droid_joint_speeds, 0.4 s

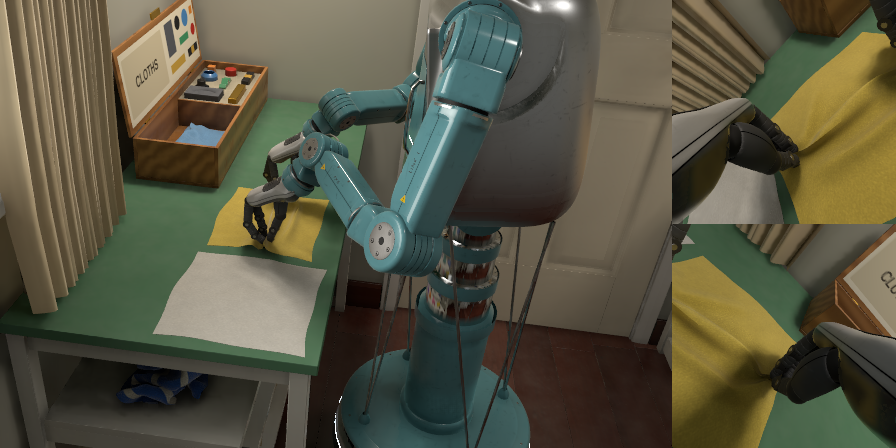R joints 15 22 -49 113 -9 -78 54, 403 -103 745, 0 0 -100, 100 -1 0, 0, tips 14 41 122, 21 49 124, 4 58 123. L joints 19 22 -54 112 -9 -79 57, 402 88 746, 0 0 -100, -100 1 0, 0, tips 15 -38 125, 22 -51 126, 5 -51 125. Torso joints 300. Base. Camera 160 1248 1493, 8 -85 -52, -99 -13 7

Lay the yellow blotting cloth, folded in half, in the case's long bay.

[0.02, 0.00, 0.02, 0.09, 0.03, -0.10, -0.04, 1.00, -0.003, -0.020, 0.012, 0.004, 0.008, 0.009, 0.000, -0.002, 0.005, 0.02, 0.00, 0.02, 0.09, 0.03, -0.10, -0.03, 1.00, 0.000, 0.000, 0.000, 0.000, 0.000, 0.000, 0.000, 0.000, 0.000, 0.000, 0.000, 0.000, 0.000]
